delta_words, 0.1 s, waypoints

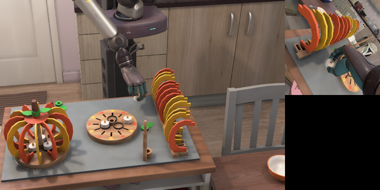R -13 1000 1490, 0 100 0, 62 0 -78, 26, tips 15 25 124, 24 66 125, 7 64 125, -10 40 65, -21 39 59. Base. Camera 1076, 1 56 83, 100 -1 0

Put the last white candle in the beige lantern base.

R left 26 up 7 near 30 ccw 10 close 15t501512497i499494498m500496499r500500498l500500498 B499500500
